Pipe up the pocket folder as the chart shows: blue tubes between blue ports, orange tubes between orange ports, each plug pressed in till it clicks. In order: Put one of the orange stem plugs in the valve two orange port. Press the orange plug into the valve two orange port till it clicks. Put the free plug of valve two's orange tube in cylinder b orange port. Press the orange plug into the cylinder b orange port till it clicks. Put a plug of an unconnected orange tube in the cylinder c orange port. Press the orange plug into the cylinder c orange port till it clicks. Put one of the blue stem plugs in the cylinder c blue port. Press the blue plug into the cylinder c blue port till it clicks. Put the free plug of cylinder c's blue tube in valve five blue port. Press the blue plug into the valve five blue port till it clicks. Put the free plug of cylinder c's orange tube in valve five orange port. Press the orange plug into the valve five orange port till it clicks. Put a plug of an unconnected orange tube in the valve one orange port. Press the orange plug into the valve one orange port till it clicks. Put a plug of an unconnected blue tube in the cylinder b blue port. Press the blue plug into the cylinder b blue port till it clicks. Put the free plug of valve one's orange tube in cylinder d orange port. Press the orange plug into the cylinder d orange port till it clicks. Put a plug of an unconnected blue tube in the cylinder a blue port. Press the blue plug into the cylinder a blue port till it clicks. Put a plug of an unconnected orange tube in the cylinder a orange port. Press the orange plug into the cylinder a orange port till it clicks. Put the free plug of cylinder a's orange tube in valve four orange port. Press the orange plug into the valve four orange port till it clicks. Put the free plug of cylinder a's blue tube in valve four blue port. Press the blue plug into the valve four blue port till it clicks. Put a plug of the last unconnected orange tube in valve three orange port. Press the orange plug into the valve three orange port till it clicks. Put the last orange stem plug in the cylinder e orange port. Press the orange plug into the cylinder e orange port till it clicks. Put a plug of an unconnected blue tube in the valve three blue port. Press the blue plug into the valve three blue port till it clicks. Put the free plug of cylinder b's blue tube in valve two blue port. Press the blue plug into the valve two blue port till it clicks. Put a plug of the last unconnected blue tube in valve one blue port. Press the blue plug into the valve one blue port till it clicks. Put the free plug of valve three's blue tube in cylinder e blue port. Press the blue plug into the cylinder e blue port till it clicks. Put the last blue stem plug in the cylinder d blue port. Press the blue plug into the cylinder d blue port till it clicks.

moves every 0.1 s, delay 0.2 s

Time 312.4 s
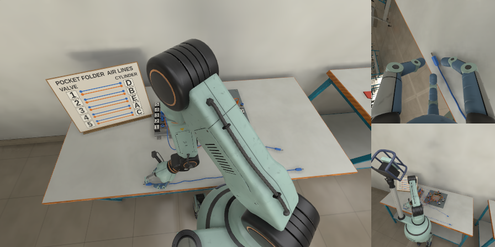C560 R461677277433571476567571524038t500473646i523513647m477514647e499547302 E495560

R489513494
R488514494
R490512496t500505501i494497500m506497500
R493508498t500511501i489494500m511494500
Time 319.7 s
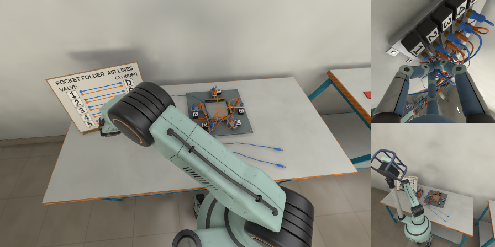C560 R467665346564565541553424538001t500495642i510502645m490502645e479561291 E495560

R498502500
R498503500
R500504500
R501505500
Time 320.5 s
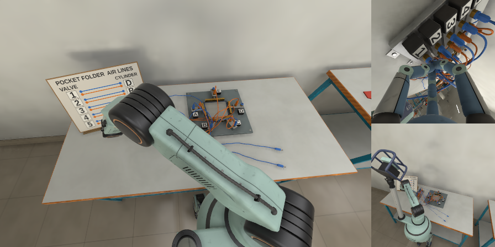C560 R467668346564565542553424538001t500495642i510502645m490503645e479562291 E495560

R501504500
R501505500t500508495i479491486m520491486
R501503500498499503500t500503498i485494491m515494491
R501500500495498507500t500494503i496501498m504500498
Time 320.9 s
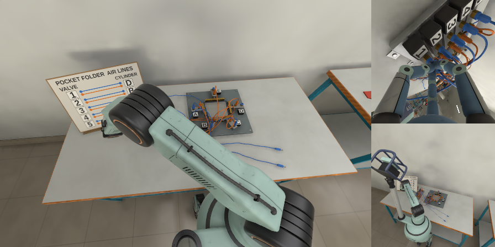C560 R467668346564565542553424538001t500495642i510503645m490503645e478563291 E495560

R503495501489495515500t500487505i504505502m496505502
R505490502481492523500i506506502m494506502
R507486503475490528500t500492503i506506502m494506502
R508484505473488530500t500498501i503505501
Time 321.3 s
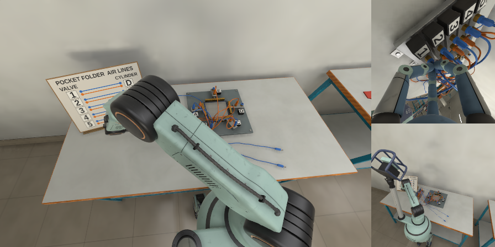C560 R468668346554575538560434546005t500491644i511504645m489504645e484555292 E495560

R507486507475489527500m500501500
R505488508478491523500t500505500i495497500m504498500
R502493506486495514500t500505500m505497500
Rt500505500
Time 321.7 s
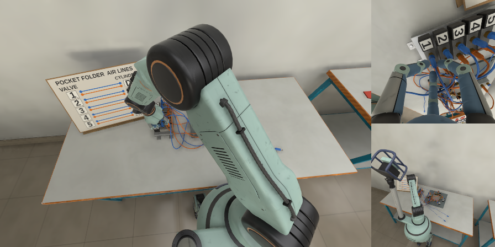C560 R469663347513598512567483572020t500483647i516510647m484509647e503538297 E495560

Rt500505500i494496499m505497500
Rt500505500m505497500
Rt500505500i495497500m505497500
Rt500505500i495497500m505497500
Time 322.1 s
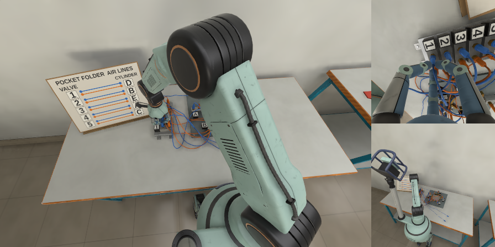C560 R470661348501600500565500576008t500489647i511506647m489507647e509536300 E495560

Rt500506500i495497500m506497500
Rt500507499i494497499m507496499
Rt500503498i493496498m503498498
Rt500514492i484491490m517490489
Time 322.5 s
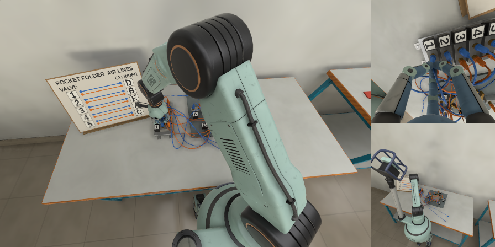C560 R470661348500600500565500576001t500493648i507504648m492505649e509536300 E495560

Rt500524485i472484478m529483478
Rt500532478i465480467m537479467
R500505499
R499510498t500530479i467481469
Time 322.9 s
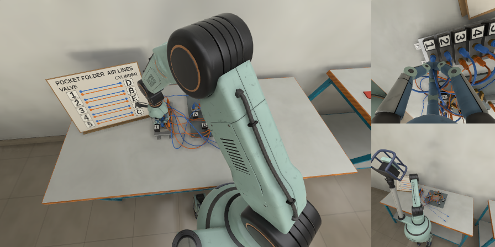C560 R470661348500600500565500576000t500494648i505503648m492505648e509536300 E495560

R499512499
R500514499
hold
hold
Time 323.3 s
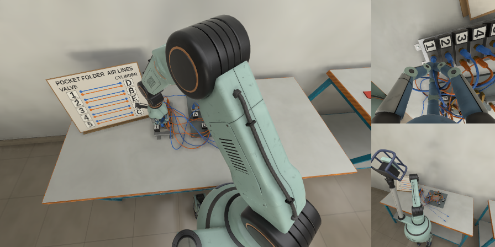C560 R469662348500600500565500576000t500494648i503503647m492505648e508537301 E495560

R501504500t500526482i472482474m532480472
R501498500t500509491i489492488m516490486
R500493500t500489498i510504498m495502497
R500489500t500483499i518509500m487507499
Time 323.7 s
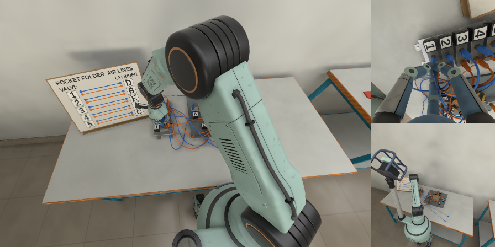C560 R469662348500600500565500576000t500494648i503503647m492505648e508537301 E495560

R500478500t500480501i519511501m484509500
R500470500t500488501i513508501m485508500
R500468500t500496500i505503500m494503500
R502469500t500501500m499500500
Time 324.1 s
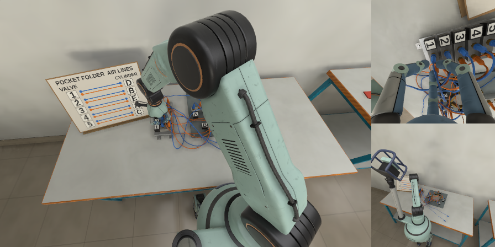C560 R469657348500600500565500576024t500479646i517509646m483510646e510534299 E495560

R512473498499498500500i499499500m502499500
R525479495498496500500m502499500
R541488493496492499500
R554494491494487498500
